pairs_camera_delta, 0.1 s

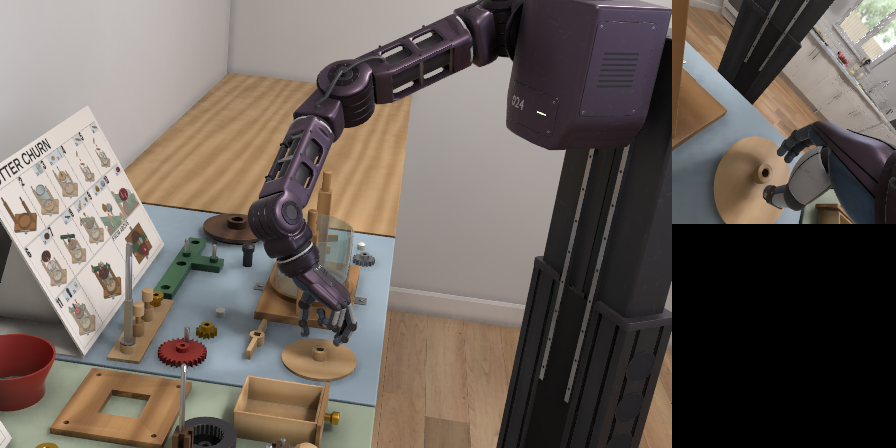R -21 168 1319, -17 93 34, 98 20 -4, 38, tips 13 14 104, 20 64 105, 5 64 106, -8 34 56, -18 33 50. Base. Camera 710, 10 -92 -38

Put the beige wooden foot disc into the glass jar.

position x=-1 y=+5 z=+3 rotation rx=+0.0 ry=+0.0 rz=+0.1 grip=+1 thumb thumb_x=+0 thumb_y=+0 thumb_z=+0 index index_x=+0 index_y=-1 index_z=+0 middle middle_x=+0 middle_y=+0 middle_z=+0 ring ring_x=+0 ring_y=+0 ring_z=-1 little little_x=+0 little_y=+0 little_z=+0 | base forward=+0 left=+0 turn_left=+0.0
